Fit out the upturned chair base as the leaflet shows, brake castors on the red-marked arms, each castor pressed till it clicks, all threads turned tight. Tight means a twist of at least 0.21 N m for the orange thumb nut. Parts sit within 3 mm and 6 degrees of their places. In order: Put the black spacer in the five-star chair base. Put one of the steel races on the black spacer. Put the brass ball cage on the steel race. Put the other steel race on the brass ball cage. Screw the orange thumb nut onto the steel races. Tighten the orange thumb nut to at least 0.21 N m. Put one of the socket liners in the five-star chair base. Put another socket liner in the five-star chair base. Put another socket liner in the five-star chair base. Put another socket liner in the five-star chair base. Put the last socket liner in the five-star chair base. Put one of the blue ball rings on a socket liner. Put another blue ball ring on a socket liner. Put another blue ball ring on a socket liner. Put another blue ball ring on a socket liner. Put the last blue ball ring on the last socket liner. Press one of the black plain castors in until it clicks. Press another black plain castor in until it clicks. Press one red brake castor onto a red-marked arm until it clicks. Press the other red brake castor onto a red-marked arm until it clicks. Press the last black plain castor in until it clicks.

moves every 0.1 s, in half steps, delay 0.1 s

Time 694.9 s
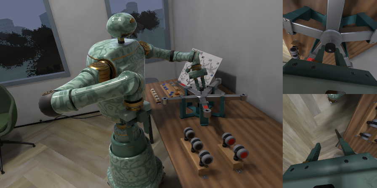C524 R482613399500600500577500564062e411570403 L581640543513593464594500533032e547600629

L499512502
L499512502
L499512502
L497510501
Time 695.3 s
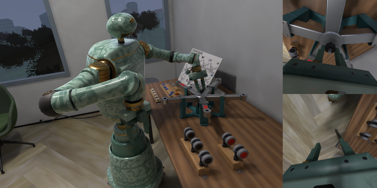C524 R482613400500600500577500564062e411570403 L581643543512593465594500533032e547601629

L497510501
L497510501
L499512502
L499512502
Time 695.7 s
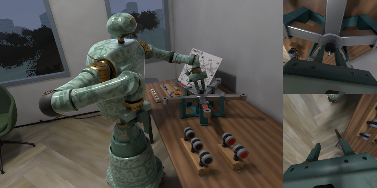C524 R482613400500600500577500564062e411570403 L580645543513593465594500533032e546602629

L499510502
hold
hold
L497500501500500500513
